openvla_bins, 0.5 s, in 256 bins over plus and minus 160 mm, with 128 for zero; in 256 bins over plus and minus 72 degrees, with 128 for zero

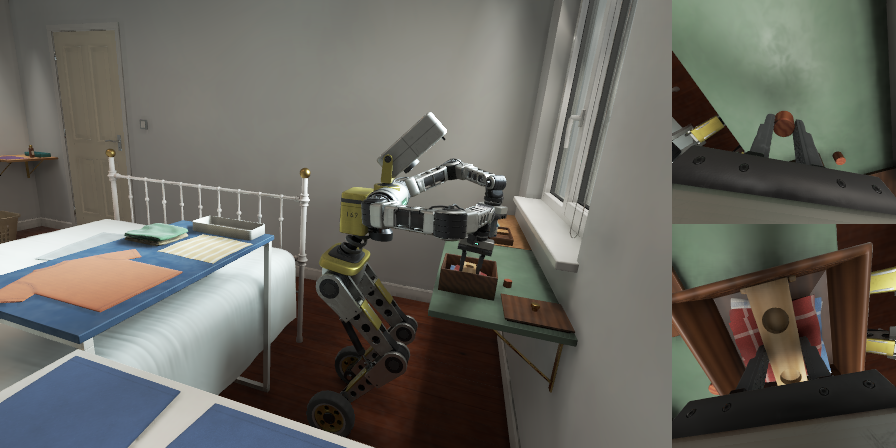R 469 162 1312, -13 95 28, -92 -22 31, 43. L 623 38 1531, -5 97 25, 57 24 -79, 27. Base. Camera 1287, 6 -96 -26

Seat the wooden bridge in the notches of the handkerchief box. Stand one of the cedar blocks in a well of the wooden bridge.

126 133 129 126 129 122 131 128 128 128 128 128 128 41 128 128 128
